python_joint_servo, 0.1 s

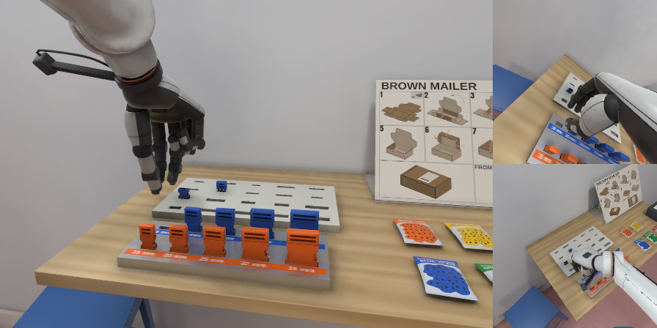R joints 19 -6 121 9 32 -34, 570 -124 114, 3 0 -100, 99 -11 3, 24, tips 21 44 177, 34 88 178, 9 89 178, -14 57 93, -30 57 83. Torso joints 345. Base. Camera 3 -318 318, 95 7 -30, 7 -100 -1
arm.servo_j([0.339, -0.104, 2.117, 0.161, 0.564, -0.594])
arm.gripper.move(0.024)
arm.move_thumb(0.021, 0.044, 0.177)
arm.move_index(0.034, 0.088, 0.178)
arm.move_middle(0.009, 0.089, 0.178)
arm.move_ring(-0.014, 0.057, 0.093)
arm.move_little(-0.030, 0.057, 0.083)
torso.move(0.345)
base.move(0.000, 0.000, 0.000)

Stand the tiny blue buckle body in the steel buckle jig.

arm.servo_j([0.301, 0.032, 2.003, 0.142, 0.512, -0.517])
arm.move_middle(0.009, 0.090, 0.178)
arm.move_ring(-0.014, 0.056, 0.093)
arm.move_little(-0.030, 0.056, 0.084)
